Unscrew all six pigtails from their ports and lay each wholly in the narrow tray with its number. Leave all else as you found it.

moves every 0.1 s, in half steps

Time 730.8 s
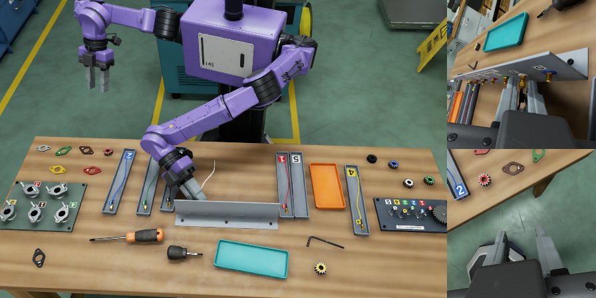C552 R395704471487593465406500534038e373687562 L480731382559546433441580503015e523679446

L496502501500500540500
L494502500503500582500e602454463
L492502500505498620500e660454450
L490500501506498647500
L489498500506498661500e736504458
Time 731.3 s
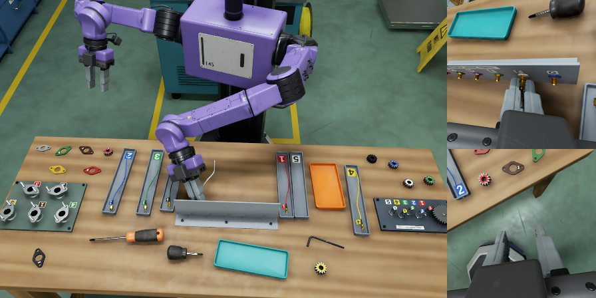C552 R395704472487593465406500534038e373687562 L479731382528570434408540504008e543672439

L490496501508498665500e742542478
L490494501509498667500e731582498
L490494501509498661500e702606518
L492492503509498650500e664622530
L494494503508500615500
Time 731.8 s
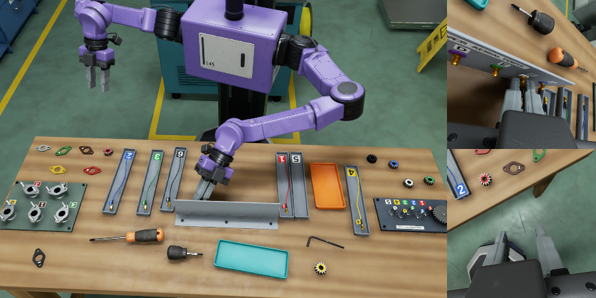C552 R395704472487593465406500534038e373687562 L477731382449559437422437503008e585686438

L496496504505500578500
L497498503503500542500
L499498504501500518510
L500500503501502490507
L503500503500500463500
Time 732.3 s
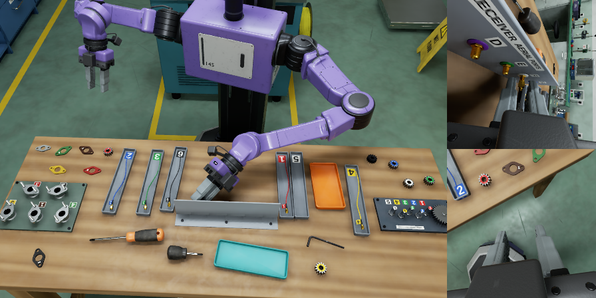C552 R395704471487593465406500534038e373687562 L476730383433540438447415502015e593696441

L504502499498500425500
L508504500497498387500e394386474
L510504501495500357500
L511502503495500340500e302388487
L513498504495500332500e270412505
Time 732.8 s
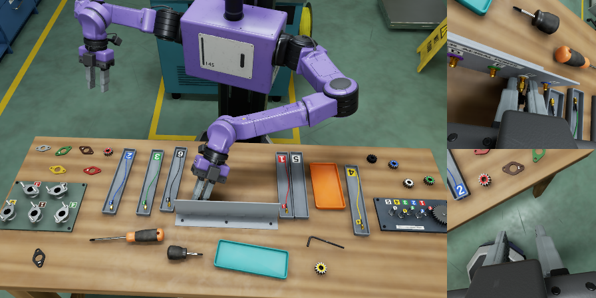C552 R395704471487593465406500534038e373687562 L478732382473572436406467503015e573677436

L513494504495500329500e254450526
L511492506495500332500e254490546
L509490506495498340500e273536559
L506488506495498371500
L503490506495500411500
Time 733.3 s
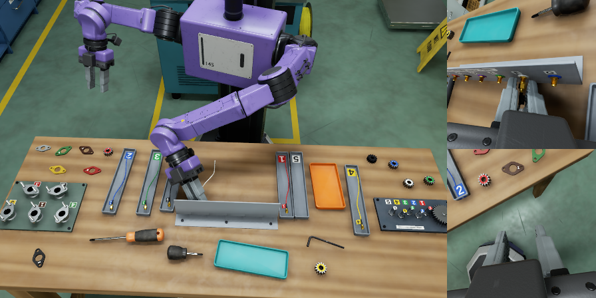C552 R395704471487593465406500534038e373687562 L480732382549557434426567503015e530675443

L501492504497500449500
L500496503498500476485
L499498501500500506500
L496502501502500535500
L496502499502500578500e597452464
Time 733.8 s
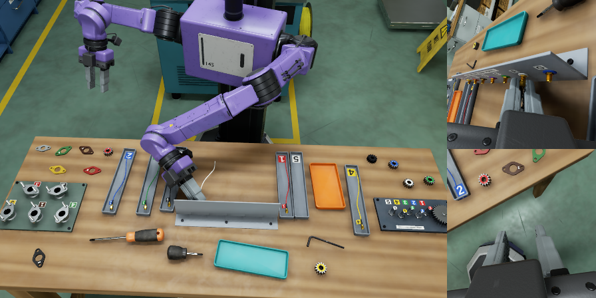C552 R395704471487593465406500534038e373687562 L480731383557548434437578503008e524677446

L493502499503500616500e655446451
L490502499505500646500e705464447
L490500499508498660500e733498455
L489498500508498663500e737536474
L489496500509498658500e721566493
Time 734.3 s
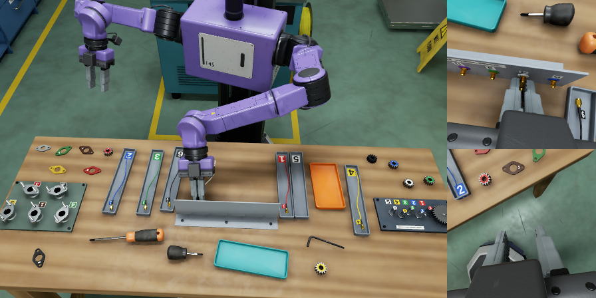C552 R395704472487593465406500534038e373687562 L478731382497576435400500505008e560672437

L490496501508498637500e681580508
L493494501506500613500e641578516
L494496500503502579500
L496498501502502549512
L497498500502500527500
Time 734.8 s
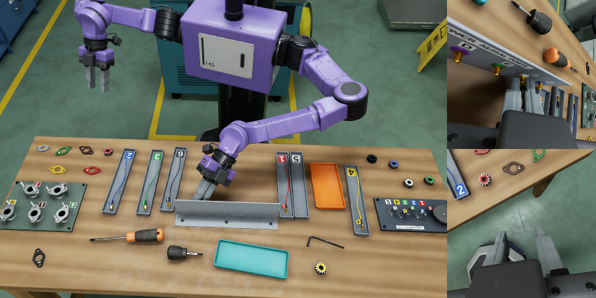C552 R395704471487593465406500534038e373687562 L477731382448558438424435503015e585685438

hold
L500500500500500506500
hold
hold
L500500503
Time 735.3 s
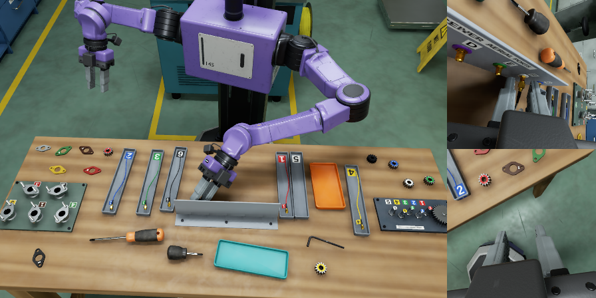C552 R395704471487593465406500534038e373687562 L477731382445555438428431502020e587686439

L501500513
L502500521
L503500525
L502500521
hold
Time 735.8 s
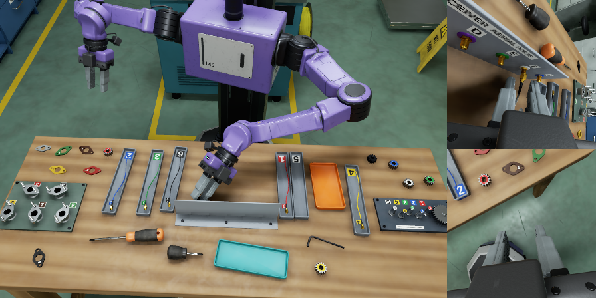C552 R395704471487593465406500534038e373687562 L477731385444555438428431503020e588686439

L500500506500500500480
hold
hold
hold
hold
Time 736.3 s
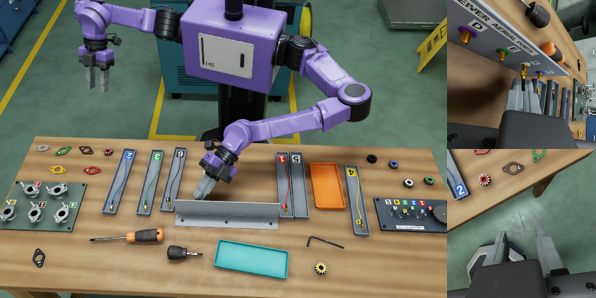C552 R395704471487593465406500534038e373687562 L477731386444555438428431503003e588686439

L500500503
L501500507
hold
hold
L500500503
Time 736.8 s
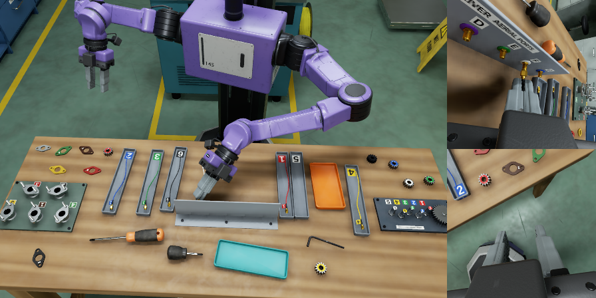C552 R395704471487593465406500534038e373687562 L477731387444555438428431503003e589686439

hold
hold
L500490506501500499500
L501478510503502494500
L501454513506504486500
L504434513510508476500
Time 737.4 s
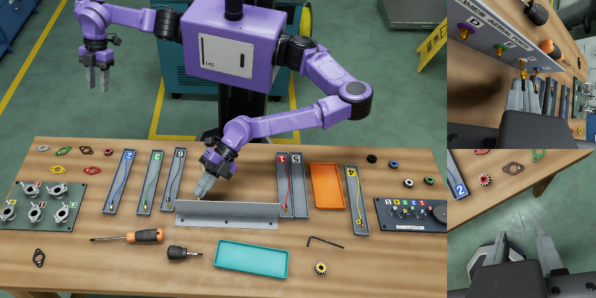C552 R395704471487593465406500534038e373687562 L477728388445557439426432502003e588684440

L511414511515510467500e483430509
L524404510518512462500e486432511
L554408508520514460500e504444518
L588422505518514462500e528460525
L617442501518512465500e552478532
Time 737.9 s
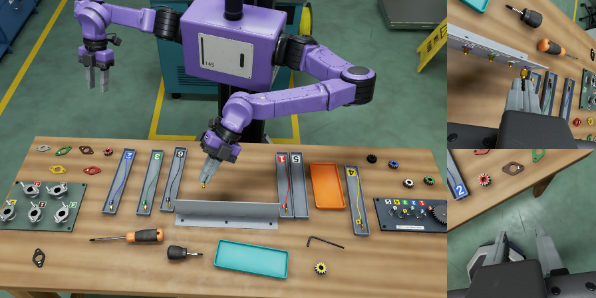C552 R395704471487593465406500534038e373687562 L482713390455573448414449502003e588673442

L634460495515510470500e565494536
L641476494514508474500e571504539
L646488492513508476500e572514541
L648496492511506477500e571520542
L648502492511506480500e571528545
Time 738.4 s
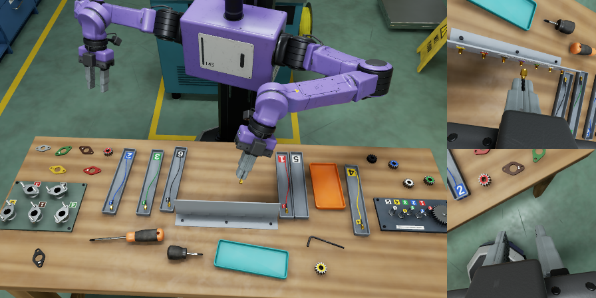C552 R395704471487593465406500534038e373687562 L510707389468585458406466504003e602673450

L648506489510506482500
L648512489508506483500
L647518488507504482500
L644526488507504482500
L624536488508504483500
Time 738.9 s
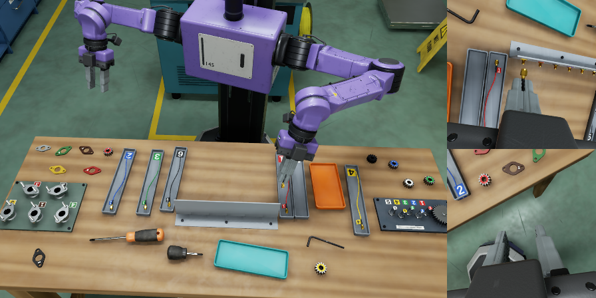C552 R395704471487593465406500534038e373687562 L538709387476590464403477507003e614679459

L602540488507502487500
L566542490504502490500
L540536491
L518524496
hold
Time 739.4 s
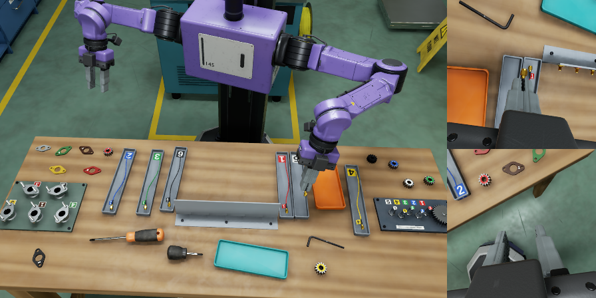C552 R395704471487593465406500534038e373687562 L551715385481592467402482508003e618683463

hold
hold
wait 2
L500510503
L500524503
L501542504
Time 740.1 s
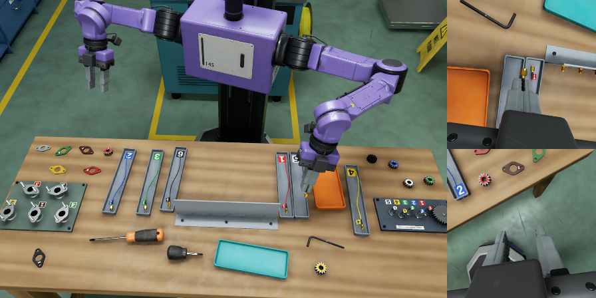C552 R395704471487593465406500534038e373687562 L552717385481592467402483508003e618684464

L500558503501498501500
L500568503500496500500
L500572503500492500500
L501568501500488500500
L501562501500486500500
